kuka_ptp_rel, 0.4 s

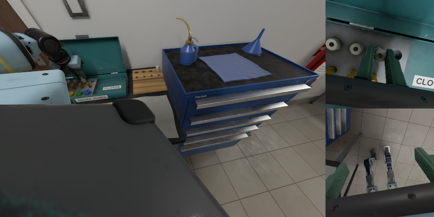R joints 155 20 -84 73 -63 115 -120, 499 -117 346, 1 0 -100, 0 -100 0, 110. L joints 109 141 -85 110 84 -66 37, 118 743 65, 17 35 -92, 91 -42 0, 19. Torso joints 356. Base. Head 54 49. Camera 177 64 394, 38 54 -75, 81 -58 0

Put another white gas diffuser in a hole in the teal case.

L: PTP_REL {A1 0.35, A2 -0.10, A3 -1.67, A4 0.20, A5 -0.94, A6 1.25, A7 0.46}
L: GRIP(14.7)
